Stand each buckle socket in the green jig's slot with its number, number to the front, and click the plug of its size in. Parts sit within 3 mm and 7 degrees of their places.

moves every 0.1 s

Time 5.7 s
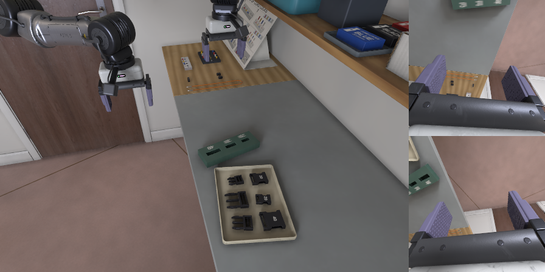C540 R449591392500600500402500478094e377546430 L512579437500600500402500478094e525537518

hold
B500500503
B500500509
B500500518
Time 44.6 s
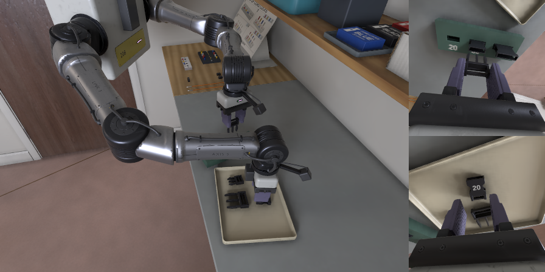C540 R536647363500600501496501400041e454593364 L520625415500600500411500454038e510581496

R500509498 L499511500
R501505500 L500506500
L501502500
hold
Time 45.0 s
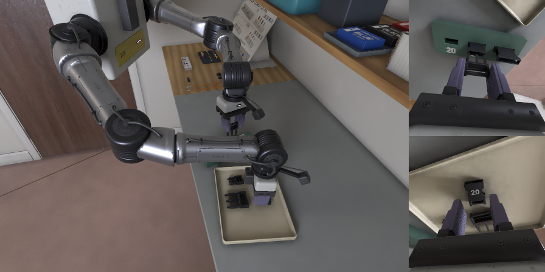C540 R536650362500600500496500400041e455594365 L519628415500600500411500454038e510583496

hold
hold
R499503499500501500500 L499501500
R499506499500502500500 L499502501
R499507499 L500503501499500501500
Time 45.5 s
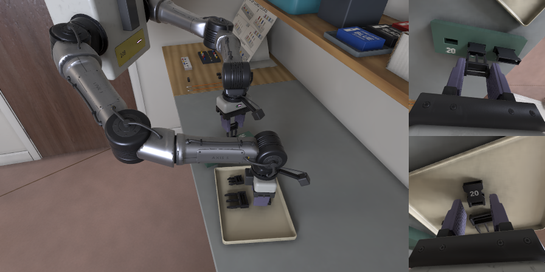C540 R535651362500600500494500400041e454595365 L519629415500600500411500454038e510583496

R500507500 L500503500
R500507500 L500504500
R500507500 L500505500
R500505500 L500506500
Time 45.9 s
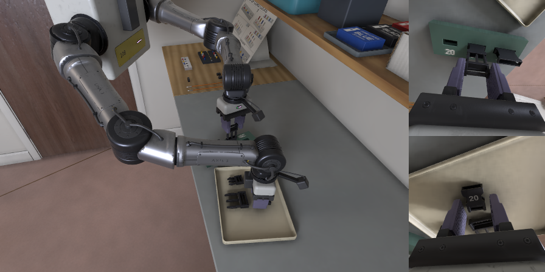C540 R535654362500600500494500400041e455596365 L519630415499600499411499454038e510585497

R500503500 L500506500
hold
hold
hold
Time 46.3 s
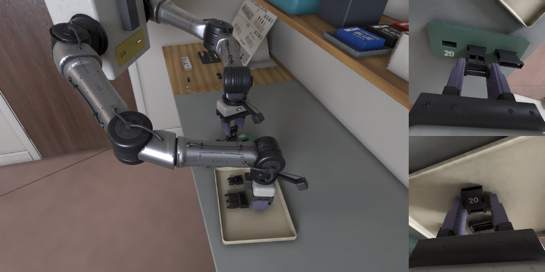C540 R535655362500600500494500400041e455597366 L519632415499600499411499454038e510586497

R500500500500500500481 L500505500
L500510500
R500500500 L499513500
L500512500
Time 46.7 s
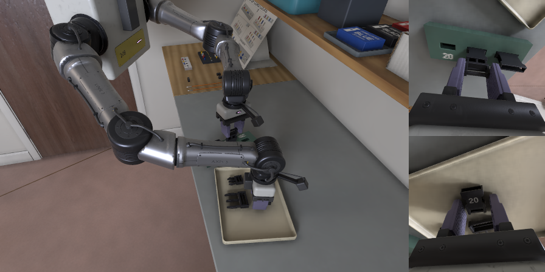C540 R535655362500600500494500400040e455597366 L519636415499600499411499454038e509588497

L500511500
L500509501
L499511501e500503500
L499513501e500503500
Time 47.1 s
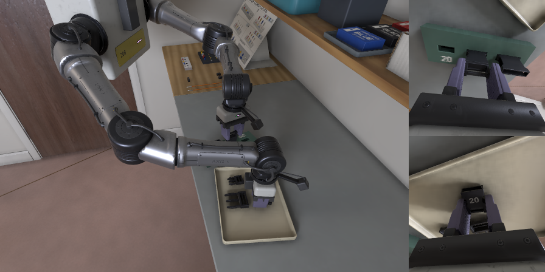C540 R536655362500600500494500400028e455596366 L519638415499600499411499454038e509588497

R498500501500500500493
R498500501500500500504
L499507502
L499502501
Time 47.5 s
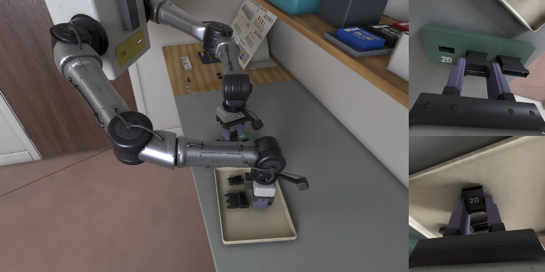C540 R536655362500600500494500400028e455597365 L519638415499600499411499455038e509588497

L499498501
L499495501
hold
L500497501
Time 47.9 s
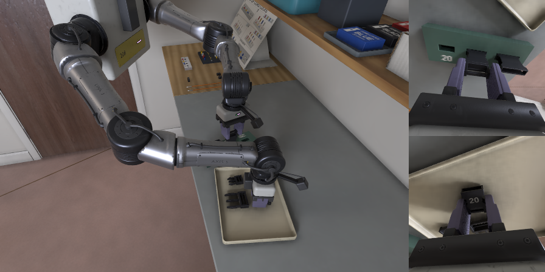C540 R535655362500600500494500400028e455597365 L519637415500600499411499454038e510587497

hold
hold
L500503500
L500505500501500500510
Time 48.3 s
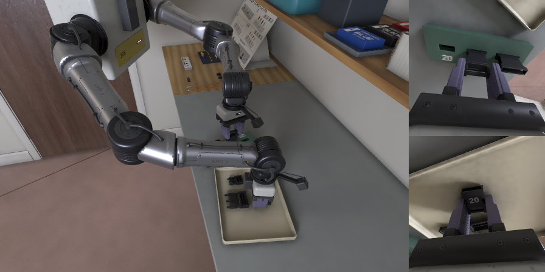C540 R535655362500600500494500400028e455597365 L519637415499600499411499454038e509587497

L499504501
L499502501
hold
L501499500
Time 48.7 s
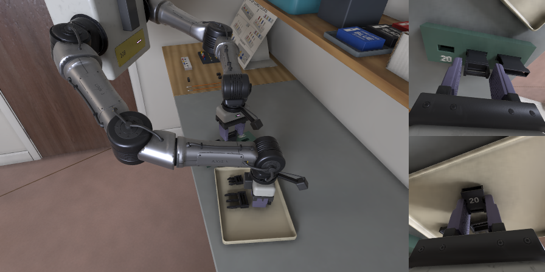C540 R535655362500600500494500400028e455597365 L519638415499600499411499454048e509588497

R500495500 L501495499
R500489500 L500490499
R500482501 L499483500500499501500
R498479503501499499500 L500478501500497501492
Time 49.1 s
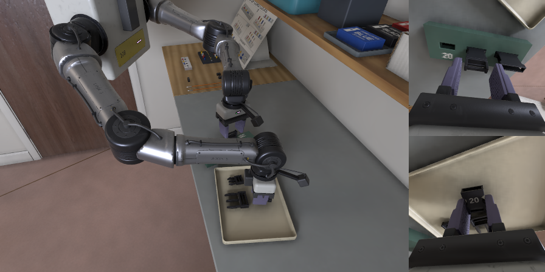C540 R535650362500600500494500400028e454595364 L519634415499600499411499454048e510586497

R495482510503496495500 L500480501499490502500
R491486517505493491500 L498485501498483504500
R486489526508491487500e468500481 L495486502497476507500
R482488533510489484500 L495485503497470509500e507499510
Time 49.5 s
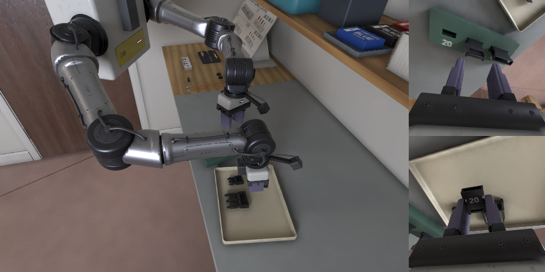C540 R532643369513599508504507400028e445594358 L518626416494600495425492434040e512584499

R481486536510488481500 L496485503499467511500e506499509
R481485537509487480500 L496484502500466512500
R480485537508487479500 L495484502500465512500
R480485537508488478500 L495484503501466512500
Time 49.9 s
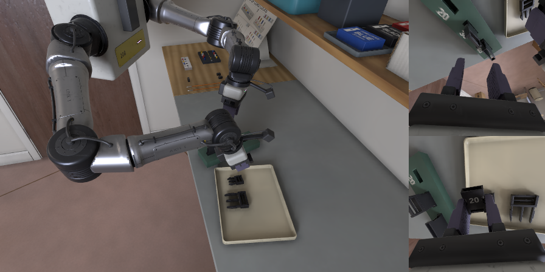C540 R523637385538589525526515405028e427595351 L516619417481597487470482406040e514585503

R480484537507489478500 L495484503503466514500
R481484537506489478500 L496483503504467514500
R481484537505490477500 L496483503505467515500
R480484536505491476500 L495485503505469515500e504501508
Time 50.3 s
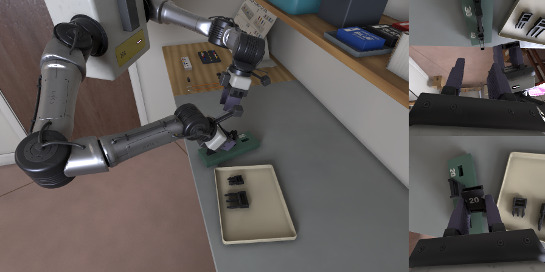C540 R514630401560570540545511412028e413595347 L514611418469593479524486404040e515586506

R481485533504492478500 L494490501505473513500
R484487528502493482500 L494496500505479511500
R490491519501496487500 L493506497503487508500
R494495511501498492500 L491514495502493504500
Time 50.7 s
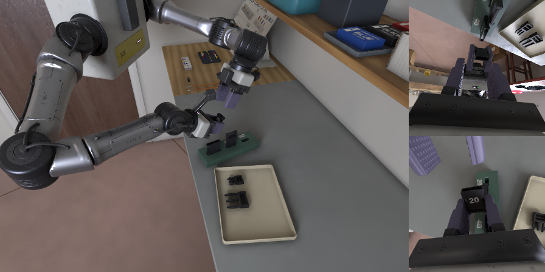C540 R507624413572550548555501417028e405596347 L512610418461588474554499416040e516588508

R497498506501499496500 L490519494
L491519494
R500500500 L494515495
L497509497
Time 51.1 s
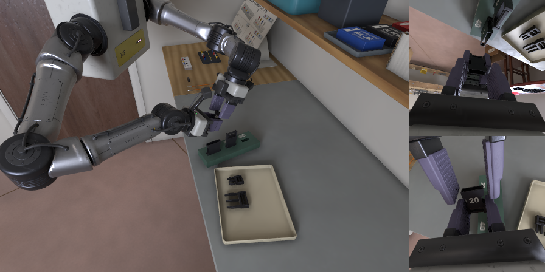C540 R506624414573547549556500417028e404596347 L508617415461588474556501417040e514593507

L499504499
hold
hold
L500500500500500500478
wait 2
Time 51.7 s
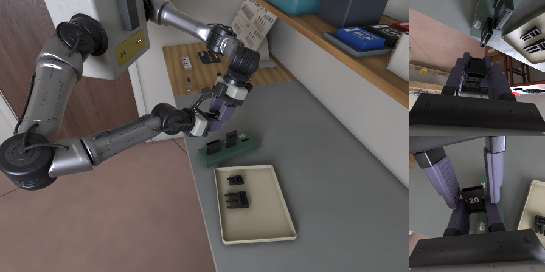C540 R506624414573547549556500417028e404596347 L507618415461588474556500417040e514594506

hold
hold
hold
hold
hold
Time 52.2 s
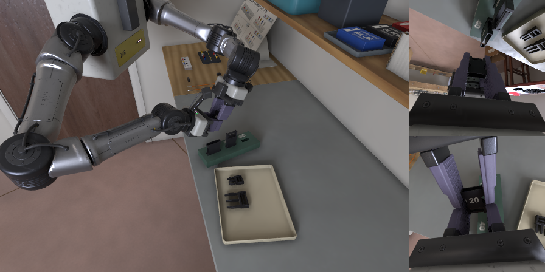C540 R506624414573547549556500417028e404596347 L507618415461588474556500417029e514594506

R500500500500499500513
hold
R500500500500500500500
hold
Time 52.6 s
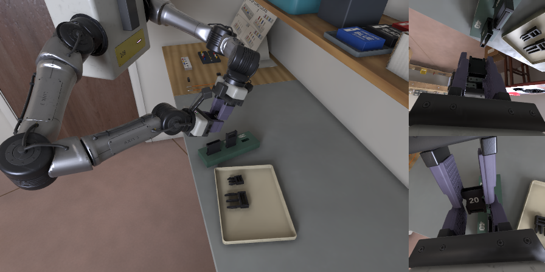C540 R506624414573547550556500417041e404596347 L507618415461588474556500417029e514594506

hold
hold
R499499500 L500499500
R496498498 L501497501
R493496495 L502495502
